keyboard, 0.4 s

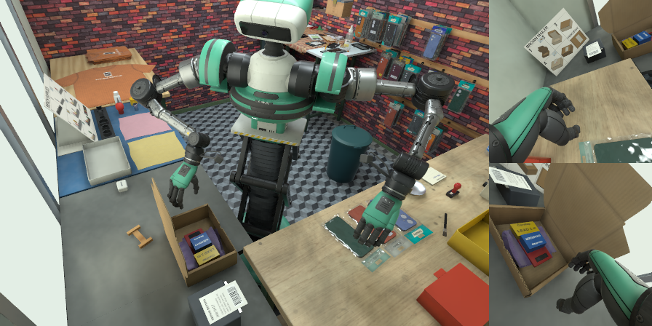R -194 759 720, 0 100 1, -56 1 -83, 69, tips 15 5 124, 21 89 125, 4 89 126, -12 89 121, -27 88 109. L 345 650 496, -3 100 9, 64 -5 77, 28, tips 15 -25 124, 21 -69 125, 4 -68 125, -12 -69 122, -28 -70 109. Base. Camera 869, 1 63 77, 100 -2 0

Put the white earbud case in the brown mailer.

L> x1 B 1 5 -7.8
